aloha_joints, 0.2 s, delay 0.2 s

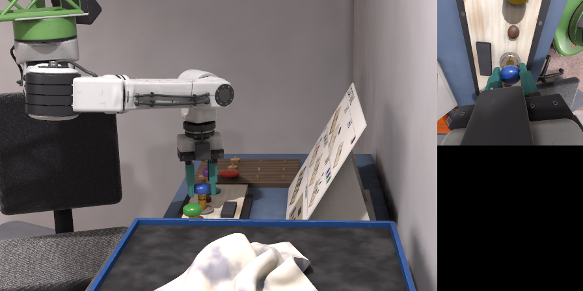R joints 113 96 -95 116 -86 83 -65, 546 -310 71, 0 0 -100, -93 37 0, 37. Torso joints 354. Base. Camera -185 -1632 572, 49 83 -26, 86 -51 -3
[1.966, 1.682, -1.654, 2.029, -1.507, 1.451, -1.136, 0.39, 0.354, 0.000, 0.000, 0.000]

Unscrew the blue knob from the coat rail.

[1.967, 1.665, -1.642, 2.031, -1.516, 1.467, -2.031, 0.02, 0.354, 0.000, 0.000, 0.000]
